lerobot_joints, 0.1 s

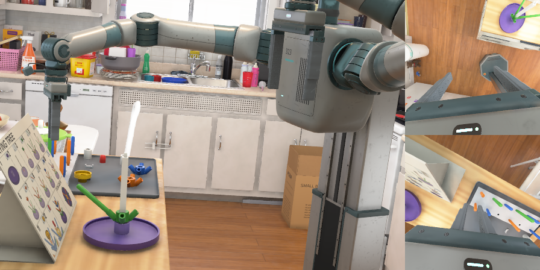R joints 95 40 -108 66 102 -76 26, 740 -368 1066, 1 5 -100, -2 -100 -5, 31. L joints 123 70 -88 125 119 -110 60, 402 380 1343, 0 0 -100, 0 -100 0, 128. Torso joints 861. Camera 1136 1488 1519, -43 -88 -22, -90 42 9
{"right_j1.pos": 94.6, "right_j2.pos": 39.5, "right_j3.pos": -108.3, "right_j4.pos": 65.8, "right_j5.pos": 101.9, "right_j6.pos": -75.8, "right_j7.pos": 25.6, "right_grip.pos": 24, "left_j1.pos": 122.9, "left_j2.pos": 70.5, "left_j3.pos": -87.8, "left_j4.pos": 124.5, "left_j5.pos": 119.1, "left_j6.pos": -110.2, "left_j7.pos": 59.6, "left_grip.pos": 100, "t1.pos": 861.4}

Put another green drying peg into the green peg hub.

{"right_j1.pos": 92.9, "right_j2.pos": 40.7, "right_j3.pos": -109.2, "right_j4.pos": 58.4, "right_j5.pos": 101.5, "right_j6.pos": -76.1, "right_j7.pos": 15.8, "right_grip.pos": 24, "left_j1.pos": 122.8, "left_j2.pos": 70.5, "left_j3.pos": -87.8, "left_j4.pos": 124.6, "left_j5.pos": 119.0, "left_j6.pos": -110.1, "left_j7.pos": 59.7, "left_grip.pos": 100, "t1.pos": 862.4}
